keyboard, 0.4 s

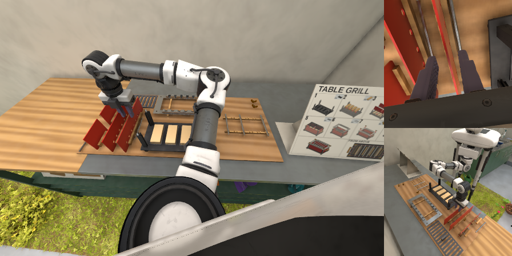R -292 424 400, 0 100 0, 100 0 -4, 28. Base. Head -16 53. Camera 536, 0 80 60, 100 0 0

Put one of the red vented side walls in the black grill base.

> f24 s1
